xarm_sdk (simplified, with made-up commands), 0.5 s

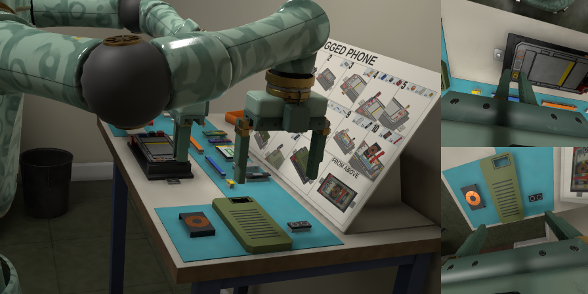R 529 -386 110, 1 0 -100, 100 1 1, 110. L 458 -120 43, 0 0 -100, -1 100 0, 17. Base. Camera 168 -1055 403, 35 88 -33, 94 -34 10
right.set_servo_cartesian([528.9, -386.1, 109.6, 179.7, 0.1, 90.3])
right.set_gripper_position(850)
left.set_servo_cartesian([457.8, -120.0, 42.5, 179.9, 0.0, -179.4])
left.set_gripper_position(129)
base.move(0.0, 0.0, 0.0)

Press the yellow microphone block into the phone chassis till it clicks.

right.set_servo_cartesian([528.7, -385.8, 110.3, 179.7, 0.1, 90.3])
left.set_servo_cartesian([457.3, -119.2, 52.7, 180.0, 0.0, -178.9])
left.set_gripper_position(106)
base.move(-0.1, 0.0, 0.0)
